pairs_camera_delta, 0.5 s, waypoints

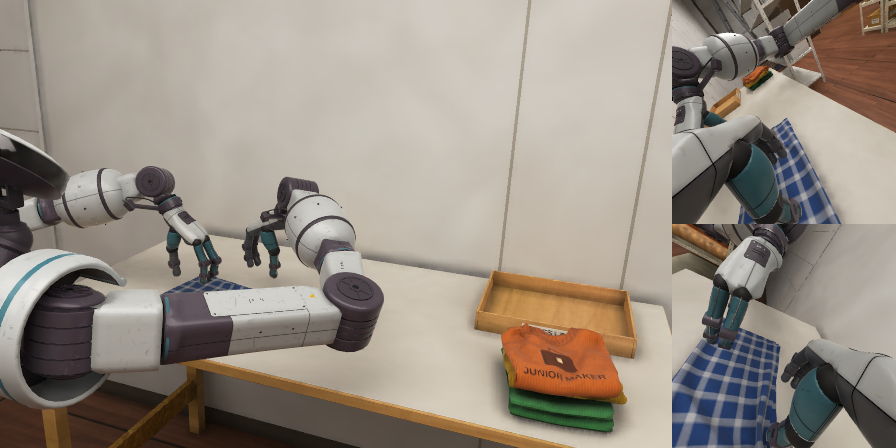R -196 111 1631, -4 95 32, -68 -26 69, 70, tips 21 13 153, 30 103 155, 6 103 155. L -375 127 1570, -2 95 30, -90 -15 41, 69, tips 21 -13 153, 30 -103 155, 5 -103 155. Base. Camera 1487, 3 -95 -30

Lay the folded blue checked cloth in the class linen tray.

R: position x=-61 y=+28 z=+42 rotation rx=-1.0 ry=-20.3 rz=-8.2 grip=-1 thumb thumb_x=+0 thumb_y=+0 thumb_z=+0 index index_x=+0 index_y=+0 index_z=+0 middle middle_x=+0 middle_y=+0 middle_z=+0 | L: position x=+54 y=+52 z=-23 rotation rx=+0.0 ry=+0.5 rz=+0.2 grip=+1 thumb thumb_x=+0 thumb_y=+0 thumb_z=+0 index index_x=+0 index_y=+0 index_z=+0 middle middle_x=+0 middle_y=+0 middle_z=+0 | base forward=+0 left=+0 turn_left=+0.0
